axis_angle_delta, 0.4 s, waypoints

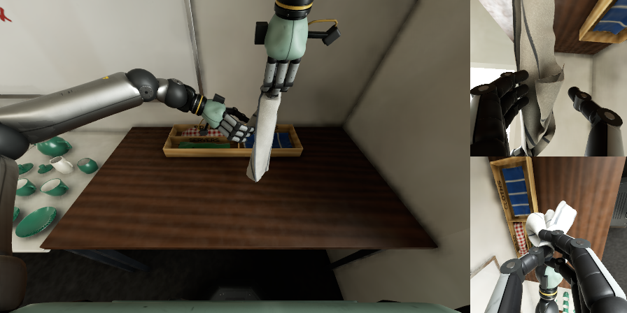R 534 -94 452, 25 0 -97, -97 0 -25, 0, tips 0 -5 144, 23 -5 143, 0 12 150, -23 -3 143. L 568 -34 312, 0 -88 -47, 100 0 1, 60, tips 0 40 145, 23 -38 146, 0 -38 147, -23 -38 147. Base. Head 0 46. Camera 136 1 615, 69 0 -72, 0 -100 0

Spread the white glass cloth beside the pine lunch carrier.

right position: 0.0 0.0 0.0; thumb: 0.0 1.5 -0.9; index: 0.0 -0.2 -0.1; middle: 0.0 -1.8 -0.8; ring: 0.0 -0.1 0.0
left position: 0.1 -0.7 -0.3; gripper: 5.6; thumb: 0.0 -0.3 0.0; index: 0.0 0.2 0.0; middle: 0.0 0.2 0.0; ring: 0.0 0.2 0.0
base: 0.0 0.0 0.0
